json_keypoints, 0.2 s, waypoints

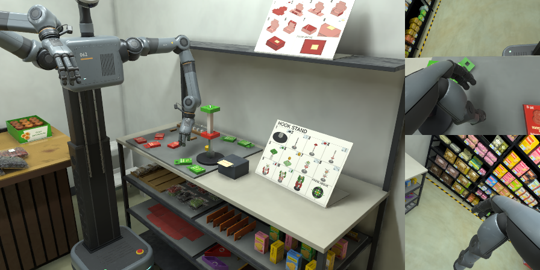R 524 -303 590, 0 0 -100, 100 0 0, 96, tips 17 -13 122, 29 106 123, 6 107 125, -18 107 121. L 280 393 105, -31 22 -92, -55 75 36, 56, tips 17 -10 124, 27 -83 125, 6 -83 124, -13 -40 67. Base. Camera 1685 -734 806, -69 63 -35, 67 74 -1
{"right": {"points": [524.4, -303.2, 710.3, 466.4, -303.1, 590.3, 582.4, -303.0, 590.3], "thumb": [16.8, -12.7, 121.9], "index": [29.1, 106.0, 123.5], "middle": [5.6, 107.0, 124.6], "ring": [-18.0, 106.8, 121.1]}, "left": {"points": [317.4, 366.9, 216.1, 258.8, 421.9, 119.1, 300.6, 364.3, 91.3], "thumb": [17.0, -10.3, 123.9], "index": [26.8, -83.0, 124.8], "middle": [5.6, -83.3, 124.4], "ring": [-13.1, -40.1, 66.7]}, "base": [0.0, 0.0, 0.000]}

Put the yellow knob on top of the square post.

{"right": {"points": [524.4, -303.3, 710.3, 466.4, -303.3, 590.3, 582.4, -303.3, 590.2]}, "left": {"points": [332.0, 424.4, 208.4, 266.7, 459.8, 106.7, 326.1, 418.3, 82.8], "thumb": [17.1, -10.4, 123.8], "index": [26.8, -82.4, 124.8], "middle": [5.6, -82.8, 124.5], "ring": [-13.1, -40.0, 66.8]}}
